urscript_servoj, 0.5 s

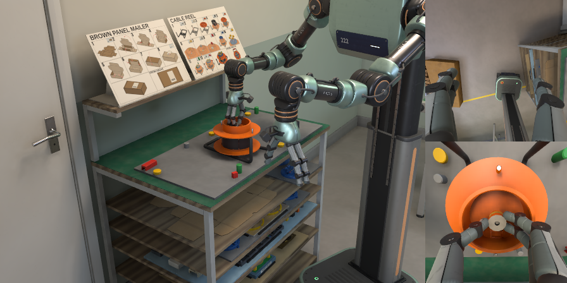R joints -10 43 108 43 -93 -10, 375 -408 138, 0 0 -100, 93 38 0, 23, tips 0 -20 145, 12 20 146, -12 20 146. L joints 53 0 54 0 -107 90, 656 237 269, 0 0 -100, 0 -100 0, 126, tips 0 75 145, 12 -74 147, -12 -74 147. Torso joints 903. Base. Camera 1405 1114 853, -47 -79 -40, -85 53 -4
servoj([-0.1732, 0.7507, 1.8883, 0.7423, -1.6286, -0.1705]) # right
rq_move(208) # right
set_thumb([0.000, -0.020, 0.145]) # right
set_index([0.012, 0.020, 0.146]) # right
set_middle([-0.012, 0.020, 0.146]) # right
servoj([0.9203, -0.0015, 0.9449, -0.0023, -1.8646, 1.5719]) # left
rq_move(0) # left
set_thumb([0.000, 0.075, 0.145]) # left
set_index([0.012, -0.074, 0.147]) # left
set_middle([-0.012, -0.074, 0.147]) # left
set_torso([0.903])
set_base([0.000, 0.000, 0.0000])

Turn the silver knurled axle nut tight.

servoj([-0.1749, 0.7482, 1.8907, 0.7390, -1.6258, 0.9724]) # right
rq_move(239) # right
set_thumb([0.000, -0.006, 0.140]) # right
set_index([0.012, 0.008, 0.142]) # right
set_middle([-0.012, 0.009, 0.142]) # right
set_base([0.000, 0.000, 0.0002])
